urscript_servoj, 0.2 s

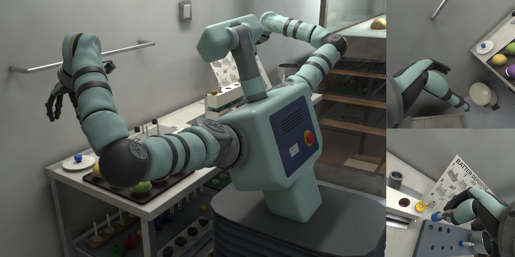R joints 83 133 -51 100 131 -80 44, 447 -546 233, 0 0 -100, 93 -36 0, 5, tips 13 29 104, 19 45 105, 5 49 105. L joints 132 123 -69 116 140 -113 67, 419 421 273, 0 0 -100, -100 -9 0, 81, tips 13 10 103, 18 -89 104, 3 -90 105. Torso joints 92. Base. Camera -380 952 592, 57 -74 -37, -80 -60 -4
servoj([1.4400, 2.3255, -0.8907, 1.7512, 2.2785, -1.4020, 0.7691]) # right
rq_move(238) # right
set_thumb([0.013, 0.029, 0.104]) # right
set_index([0.019, 0.045, 0.105]) # right
set_middle([0.005, 0.049, 0.105]) # right
servoj([2.3070, 2.1490, -1.2035, 2.0213, 2.4388, -1.9779, 1.1651]) # left
rq_move(0) # left
set_thumb([0.013, 0.010, 0.103]) # left
set_index([0.018, -0.089, 0.104]) # left
set_middle([0.003, -0.090, 0.105]) # left
set_torso([0.092])
set_base([0.000, 0.000, 0.0000])

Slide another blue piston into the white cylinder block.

servoj([1.4376, 2.2869, -0.7591, 1.8218, 2.3182, -1.4989, 0.8933]) # right
rq_move(255) # right
set_thumb([0.012, 0.041, 0.100]) # right
set_index([0.018, 0.041, 0.103]) # right
set_middle([0.004, 0.041, 0.102]) # right
servoj([2.3067, 2.1500, -1.2062, 2.0223, 2.4369, -1.9742, 1.1629]) # left
set_base([0.000, 0.000, -0.0003])
